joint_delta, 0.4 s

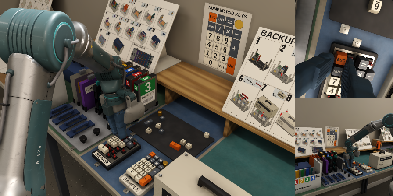R joints -37 29 102 -11 55 -141, 465 284 41, 2 -18 -98, 9 -98 18, 18. Torso joints 41. Base. Camera 72 -344 699, 52 64 -57, 78 -63 0

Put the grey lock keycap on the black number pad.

R525469524589450421500 B500500500
